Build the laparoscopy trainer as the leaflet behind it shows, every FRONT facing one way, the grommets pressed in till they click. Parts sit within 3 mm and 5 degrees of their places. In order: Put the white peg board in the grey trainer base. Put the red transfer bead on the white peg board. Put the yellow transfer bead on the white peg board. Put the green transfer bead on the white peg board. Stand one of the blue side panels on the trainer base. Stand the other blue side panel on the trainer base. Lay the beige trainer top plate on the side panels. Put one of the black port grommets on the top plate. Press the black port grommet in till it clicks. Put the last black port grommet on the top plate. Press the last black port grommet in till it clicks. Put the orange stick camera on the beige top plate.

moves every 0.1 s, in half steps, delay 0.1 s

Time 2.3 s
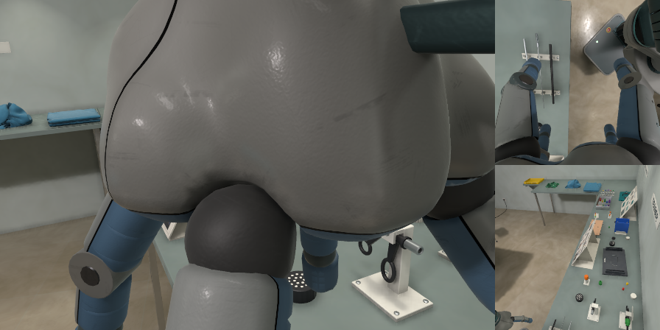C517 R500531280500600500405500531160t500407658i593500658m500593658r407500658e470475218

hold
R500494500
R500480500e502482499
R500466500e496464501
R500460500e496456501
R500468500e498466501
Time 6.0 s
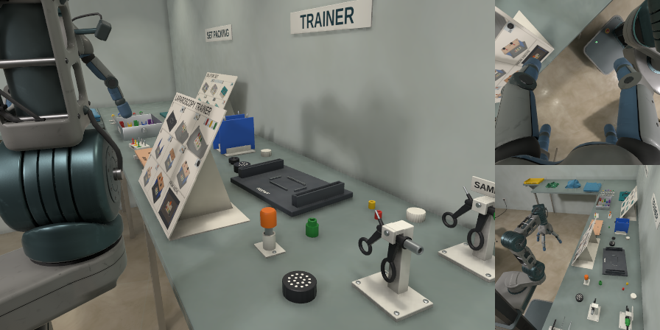C517 R420523411500600500411500454160t500407658i593500658m500593658r407500658e443467347

hold
hold
hold
hold
B500500500
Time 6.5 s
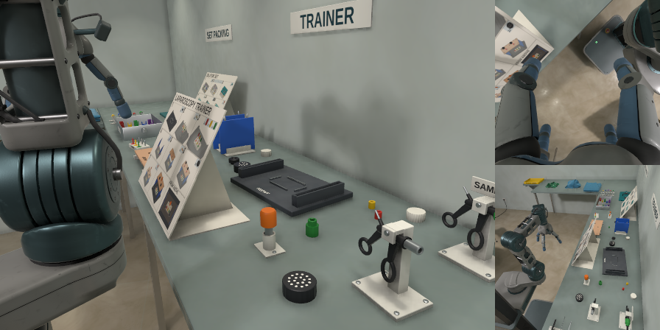C517 R419524411500600500412500453160t500407658i593500658m500593658r407500658e443467347

B502500499
B507500498
B515500495
B523500491
B530499486
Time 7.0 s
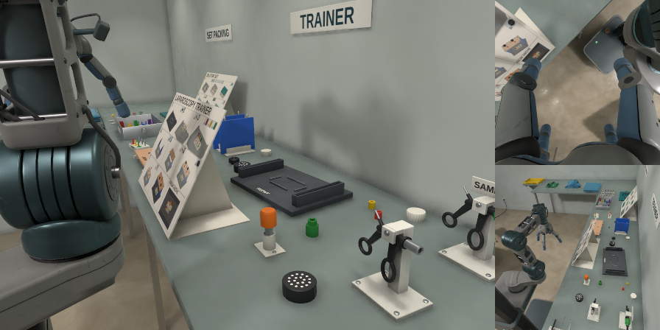C517 R417523415500600500412500453160t500407658i593500658m500593658r407500658e440467353

B536499483
B542499483
B548499482
B554498480
B559498479
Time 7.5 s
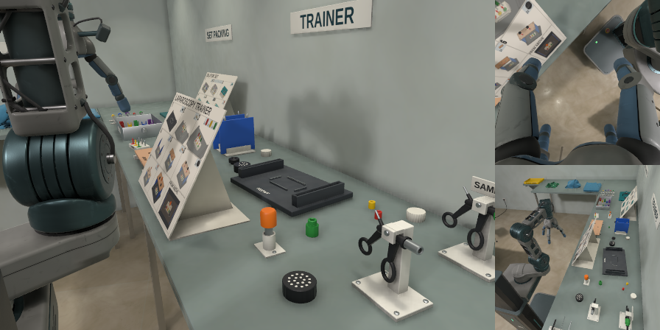C517 R412523435500600500409500458160t500407658i593500658m500593658r407500658e431467373

B563498480
B566498480
B569498480
B570498480
B571498480
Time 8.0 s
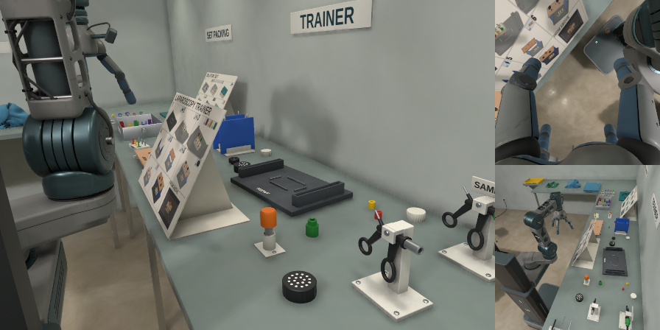C517 R406524468500600500406500465160t500407658i593500658m500593658r407500658e420467405

B572498480
B571498481
B570498482
B568498483
B565498483
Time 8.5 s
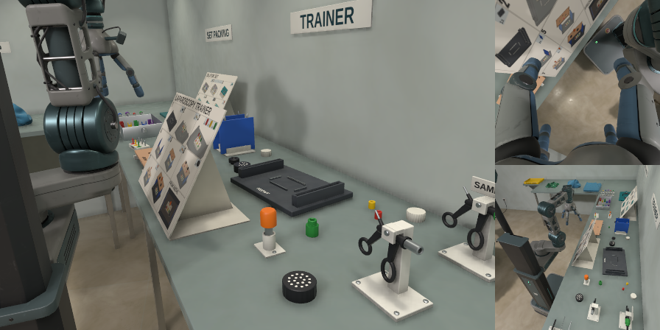C517 R401524503500600500404500472160t500407658i593500658m500593658r407500658e411467439

B560498484
B556498486
B552499488
B546499490
B540499490
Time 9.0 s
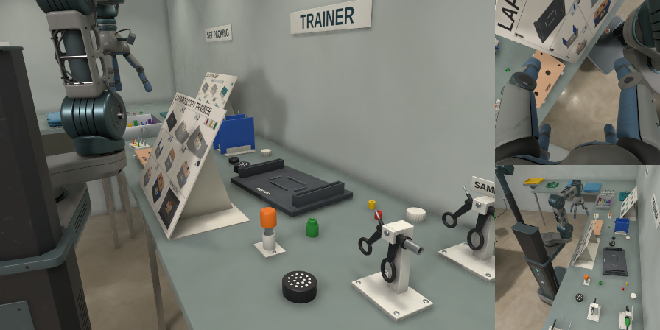C517 R399524532500600500402500478160t500407658i593500658m500593658r407500658e405467466

B534499491
B527499494
B519499496
B512499497
hold
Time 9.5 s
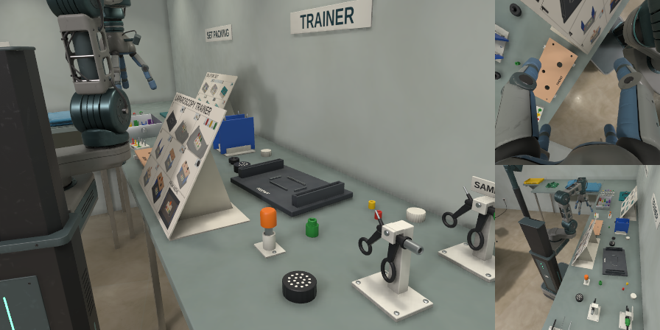C517 R399524546500600500402500481160t500407658i593500658m500593658r407500658e403467479

hold
hold
hold
hold
hold
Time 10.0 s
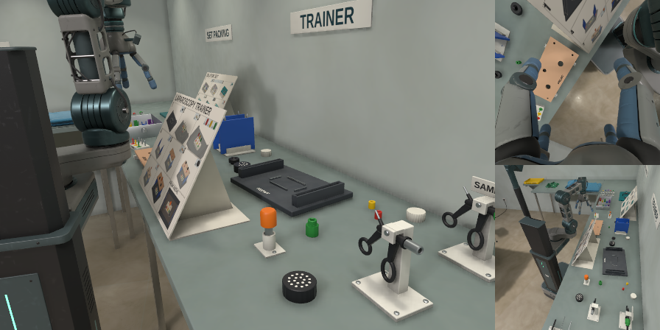C517 R399524547500600500402500481160t500407658i593500658m500593658r407500658e403467479

hold
hold
B500500500
R499500506500504500500
R496502524500512502500
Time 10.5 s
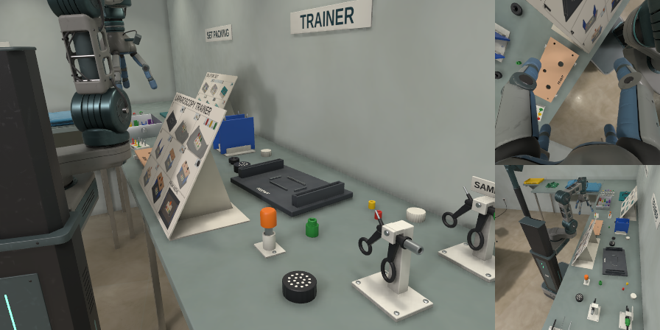C517 R399524547500600500402500482160t500407658i593500658m500593658r407500658e403467479

R492506549500524502500
R488508575500538502500
R483514599499552504500
R478520618499562504500
R473528633498572502500
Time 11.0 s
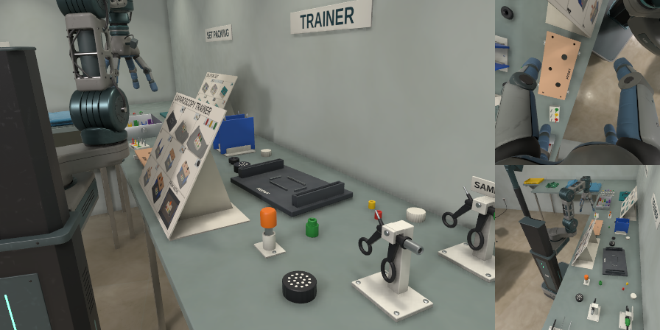C517 R396527567497600499402497519160t500407658i593500658m500593658r407500658e401467498

R470536643498580502500e459516633
R467546647498586502500e453524634
R465558648500588500500e451532632
R464568640500588498500e450542626
R464576628501588496500e448550613
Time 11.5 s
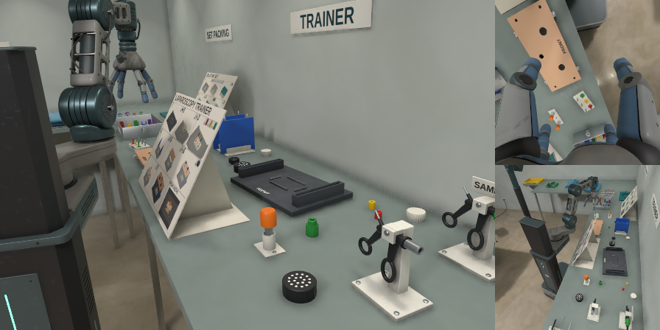C517 R388541604495600498441499581160t500407658i593500658m500593658r407500658e390474534

R464580612501584496500e446552601
R467578594501576496500e446552585
R470574576501568494500e449550569
R475566559503558494500e456544552
R481556542503546494500e464536537
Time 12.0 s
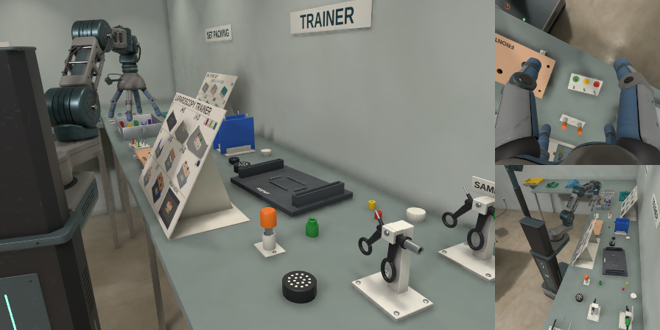C517 R381559625498600499498501600160t500407658i593500658m500593658r407500658e380486553

R487540528503532496500e474526524
R494522515502518498500e484514514
R497508508502508498500
hold
hold
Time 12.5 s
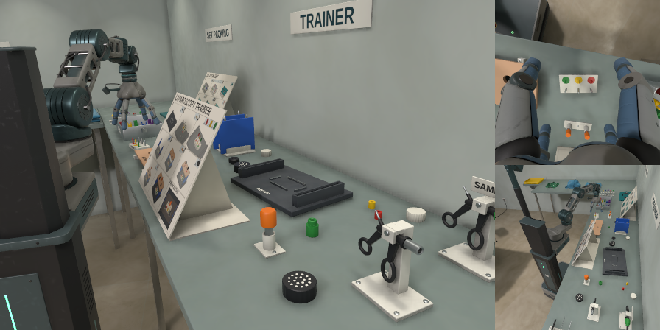C517 R379567631500600500519500598160t500407658i593500658m500593658r407500658e374492559

hold
Rt500506500i494500500m500494500r506500500
Rt500512500i488500500m500488500r512500500
Rt500511500r511500500
Rt500511499i489500499m500489499r511500499
Rt500511500i489500500m500489500r511500500
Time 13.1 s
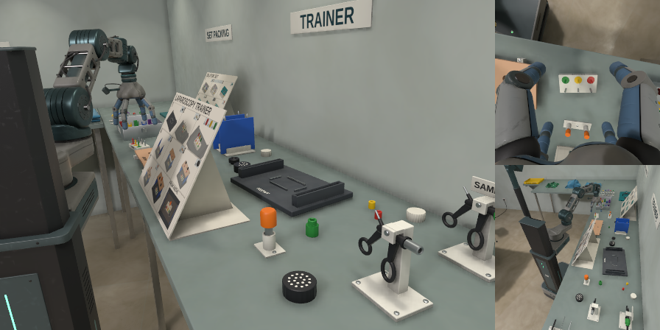C517 R379566631500600500519500598144t500419658i582500658m500582658r418500658e374492559

Rt500511500i489500500m500489500r511500500
Rt500512500i488500500m500488500r512500500
Rt500510500i489500500m500489500r511500500
Rt500504500i493500500m500493500r507500500
Rt500517499i473500498m500473498r527500498
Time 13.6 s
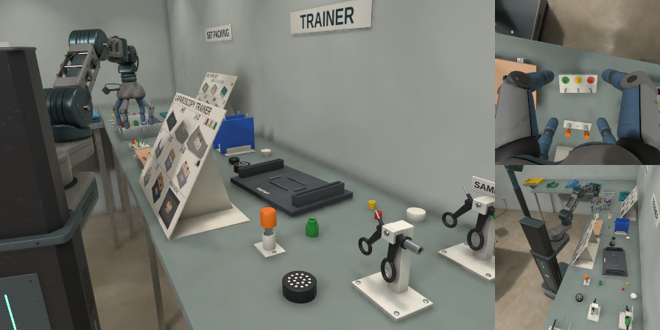C517 R379566631500600500519500598111t500436658i566500658m500566658r434500658e374492559

Rt500506500i492500500m500492500r508500500
Rt500498500i503500500m500503500r497500500
Rt500492500i511500500m500511500r489500500
hold
hold
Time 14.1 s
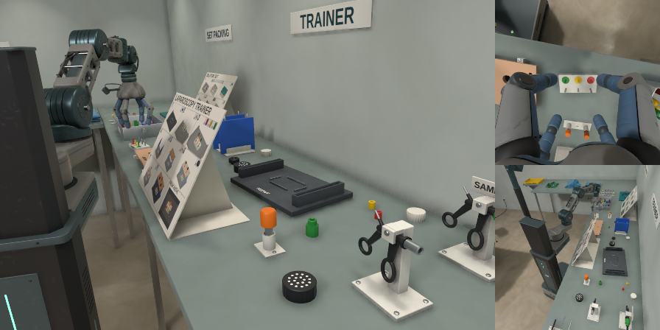C517 R379566631500600500519500598103t500438657i561500658m500561658r439500658e374492559

hold
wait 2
R502526502
R504554503
R503574505
R501578504
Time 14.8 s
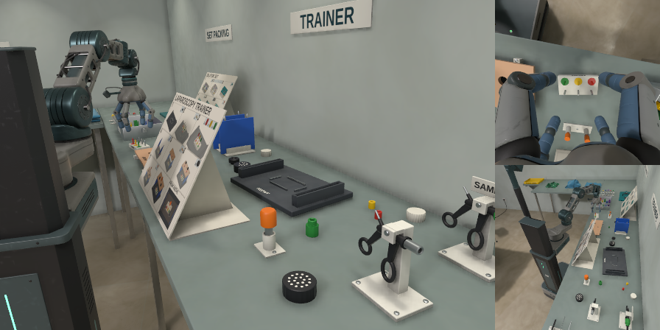C517 R379574631500600500519500598105t500437657i562500657m500562657r438500657e374495561

R501570504
R500558502
R500544500
R500532500
R500518500
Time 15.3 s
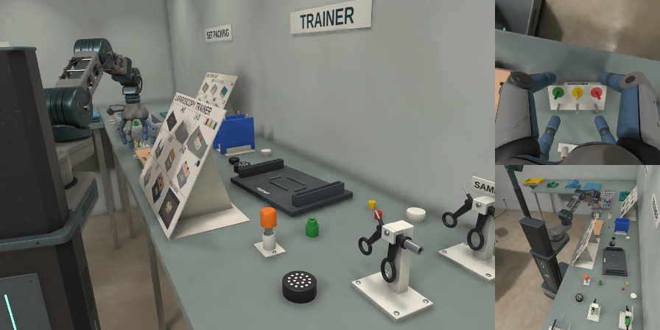C517 R379589632500600500519500598105t500437657i562500657m500562657r438500657e374500564

hold
hold
hold
Rt500505500i495500500m500495500r505500500
hold
Rt500505500i495500500m500495500r505500500
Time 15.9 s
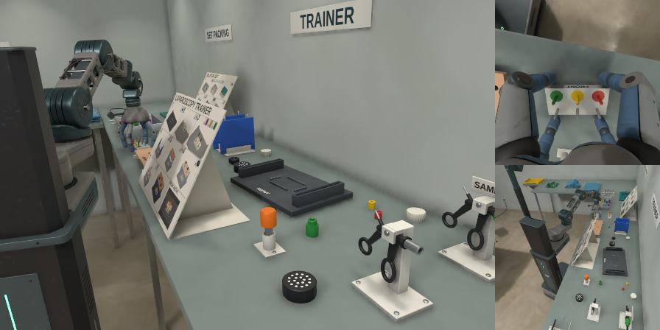C517 R379591632500600500519500598101t500440657i560500657m500560657r440500657e374500564

Rt500505500i495500500m500495500r505500500
Rt500505500i495500500m500495500r505500500
Rt500505500i495500500m500495500r505500500
Rt500505500i495500500m500495500r505500500
Rt500505500i495500500m500495500r505500500
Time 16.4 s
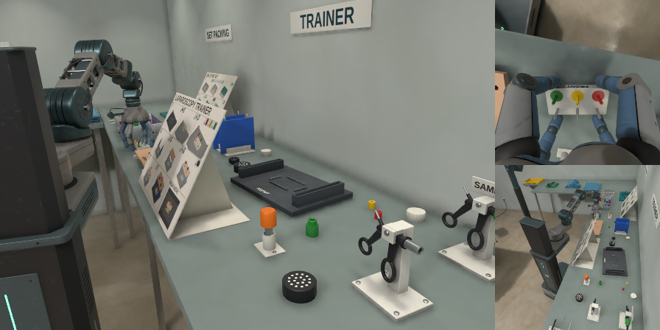C517 R379591632500600500519500598087t500447657i553500657m500553657r447500657e374500564

Rt500505500i495500500m500495500r505500500
Rt500502500i497500500m500496500r504500500
Rt500507499i488500498m500488498r512500498
Rt500513497i480500495m500479495r521500495
Rt500515496i477500494m500477494r523500494
hold
Ri479500495
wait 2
R500472500
R507446495500498502500
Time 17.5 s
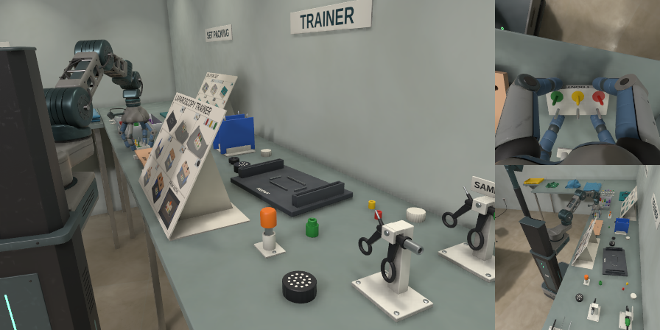C517 R379591632500600500519500598078t500451657i549500657m500549657r451500657e375500564

R537440469500494502500
R572454438500490500500
R593468421500488500500
R598480416498486500500
R600486416498486500500
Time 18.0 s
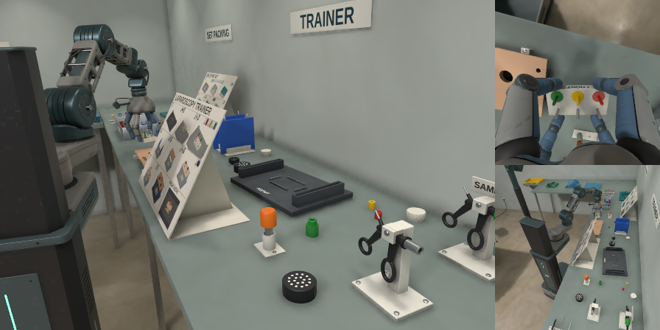C517 R394579619500600501511499599078t500451657i549500657m500549657r451500657e384485551

R600486414498486500500
R600486414498486500500
R598484416498484500500
R593472423498474500500
R586458430498464500500
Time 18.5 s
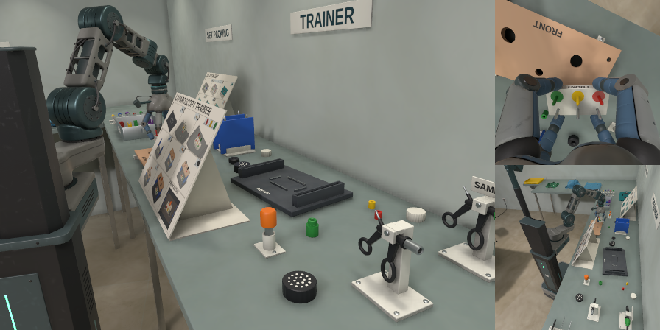C517 R419575597500600500497500600078t500451657i549500657m500549657r451500657e396476536

R575446445498458500500
R572444456498460500500
R588462457500480500500
R605486448500502500500
R618498442500516500500
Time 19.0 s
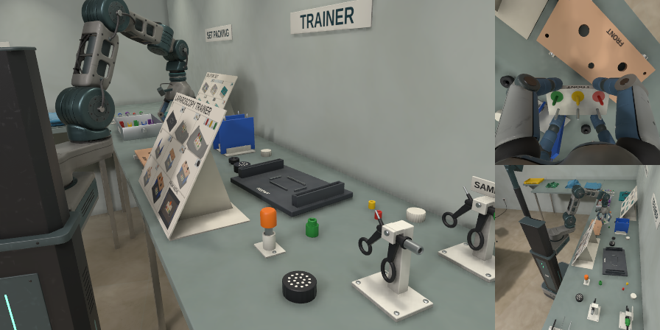C517 R441564583500600500470500595078t500451657i549500657m500549657r451500657e406474526

R617500439498518500500
R613498437498518498500
R610500430500518498500
R605500421500518498500
R599500412500518500500
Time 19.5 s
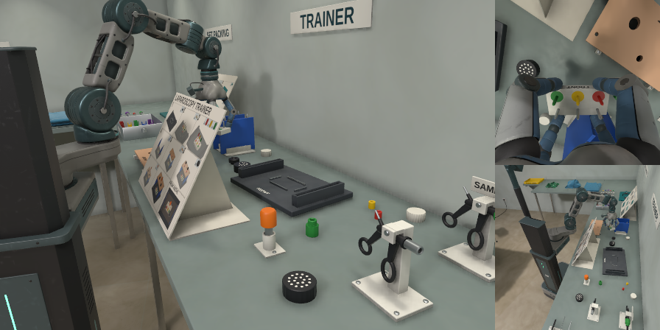C517 R467564568500600500484500599078t500451657i549500657m500549657r451500657e418476521

R595498410500518500500
R593498407500518500500
R592500405500518498500
R588500404500518498500
R579498397500516500500
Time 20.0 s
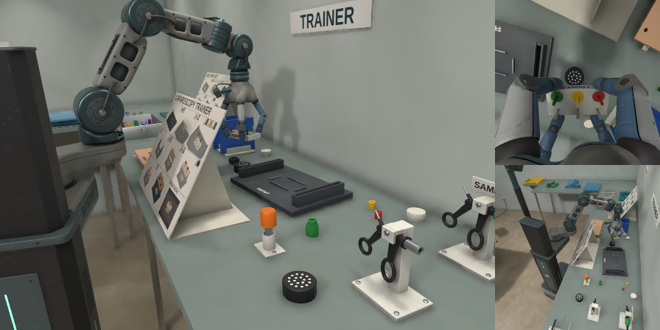C517 R494564541500600500501500600078t500451657i549500657m500549657r451500657e434479509

R570498389500516500500
R565500385500516500500
R560498386500516498500
R560500386498516498500
R555500391498516500500
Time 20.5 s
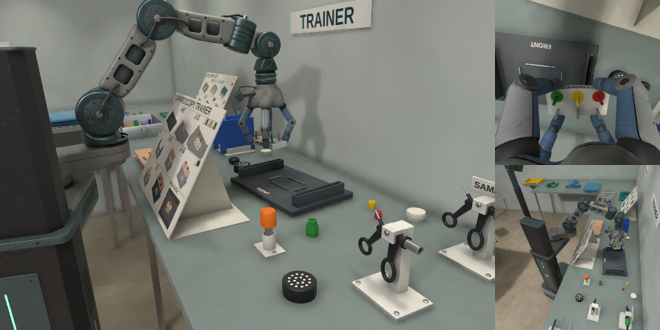C517 R510564515499600500514500599078t500451657i549500657m500549657r451500657e443481498

R546500412500514500500
R532498436500510500500
R517498468
R505498491
hold
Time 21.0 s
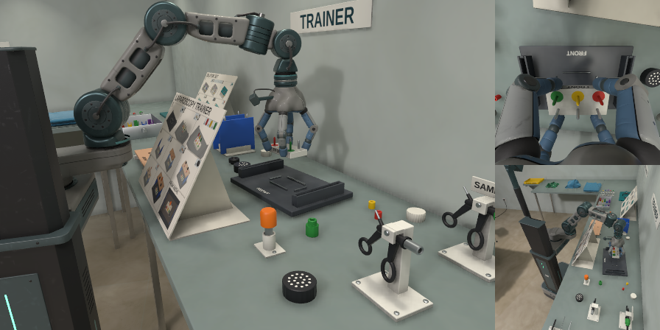C517 R521564495499600500524500597078t500451657i549500657m500549657r451500657e450484488

hold
hold
R498518500500500498500
R498538500
R498556500502500498500
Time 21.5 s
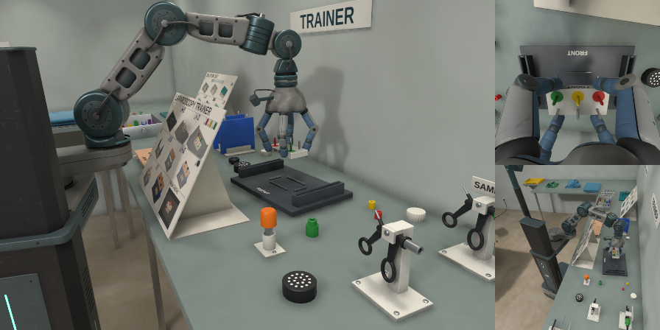C517 R520566495500600500524500597078t500451657i549500657m500549657r451500657e450484488

R500562498
R500558498500502498500
R498548500
R498538500500500498500
R500528500
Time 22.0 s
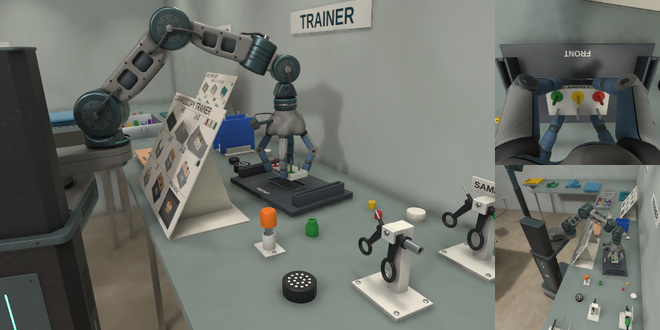C517 R520580495501600501525499597078t500451657i549500657m500549657r451500657e453488488

R500516500
hold
hold
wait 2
R500500500
R500504498502500500500
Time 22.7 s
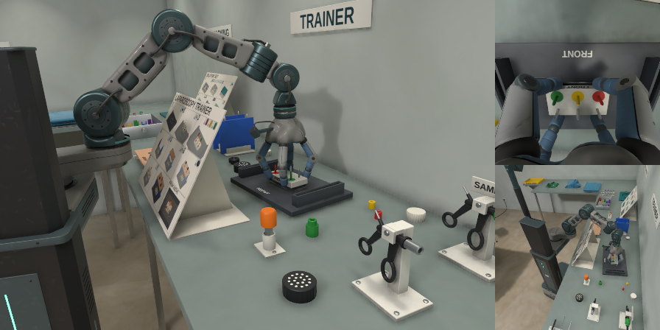C517 R520584495501600501524499597078t500451657i549500657m500549657r451500657e454488488

R500508498502500502500
R500510498
R500508500
hold
hold
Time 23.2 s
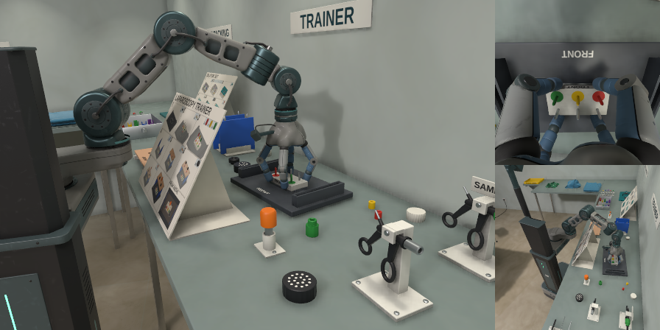C517 R520586495500600502524498597078t500451657i549500657m500549657r451500657e455489488

hold
Rt500506499i489500498m499489498r511500498
Rt500501500i501500500m500501500r501500500
Rt500498500i502500500m500502500r498500500
Rt500496500i504500500m500504500r496500500
Rt500495500i505500500m500505500r495500500
Rt500495500i505500500m500505500r495500500
Ri503500500m500503500r497500500
Rm500501500r499500500
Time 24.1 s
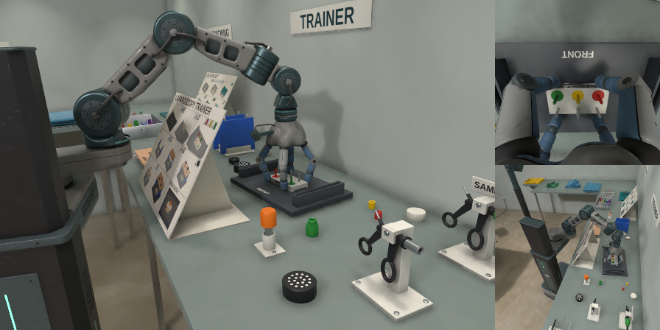C517 R520585495501600502524498597092t500444657i556500657m500556657r444500657e455489488

hold
hold
R500474500
R500444500t500506500i494500500m500494500r506500500
R498410502500510500500t500512500i488500500m500488500r512500500
R497394508498518500500t500512500i488500500m500488500r512500500
